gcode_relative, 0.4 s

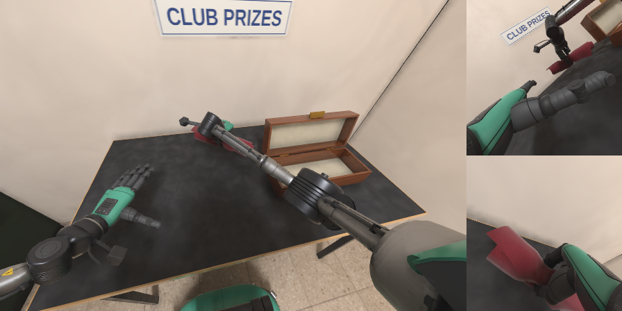R 680 -79 81, 19 -9 -98, 88 -44 21, 16, tips 15 23 124, 24 55 126, 7 53 125, -9 41 60, -21 39 54. L 438 200 64, 48 -19 -85, -79 31 -52, 96, tips 123 -8 35, 27 -143 96, 5 -153 102, -18 -145 97, -40 -123 85. Base. Camera 140 -17 518, 69 -16 -70, -19 -98 2

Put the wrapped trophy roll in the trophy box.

T1 G91 G1 X-15.1 Y2.8 Z9.1 A-0.1 B0.0 C0.9 S0.3
T1 M100 (ring) 0.0 0.5 -1.5
T1 M100 (little) -0.2 0.7 -1.3
